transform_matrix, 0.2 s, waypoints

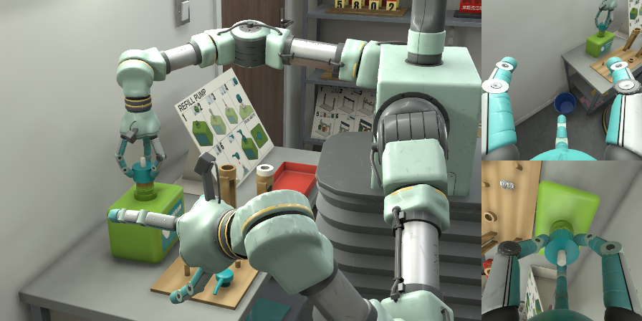R 630 -85 206, 0 0 -100, 93 -37 0, 46, tips 0 -31 146, 27 15 147, -27 16 147. L 371 479 372, 73 -54 -42, -44 -84 31, 142, tips 0 82 147, 71 -41 147, -71 -41 147. Base. Camera 104 1199 813, 20 -90 -40, -98 -22 -1
right matrix: 0.373 0.928 0.001 0.630 0.928 -0.373 0.000 -0.085 0.000 0.001 -1.000 0.206; gripper: 0.046; thumb: 0.000 -0.031 0.146; index: 0.027 0.015 0.147; middle: -0.027 0.016 0.147
left matrix: 0.519 -0.436 0.735 0.371 0.049 -0.843 -0.535 0.479 0.853 0.314 -0.417 0.372; gripper: 0.142; thumb: 0.000 0.082 0.147; index: 0.071 -0.041 0.147; middle: -0.071 -0.041 0.147
base: 0.000 0.000 0.000

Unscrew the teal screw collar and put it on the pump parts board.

right matrix: 0.373 0.928 0.001 0.629 0.928 -0.373 0.000 -0.085 0.001 0.000 -1.000 0.258; gripper: 0.031; thumb: 0.000 -0.021 0.144; index: 0.014 0.008 0.142; middle: -0.014 0.009 0.142
left matrix: 0.519 -0.436 0.735 0.370 0.048 -0.844 -0.535 0.479 0.853 0.313 -0.417 0.372
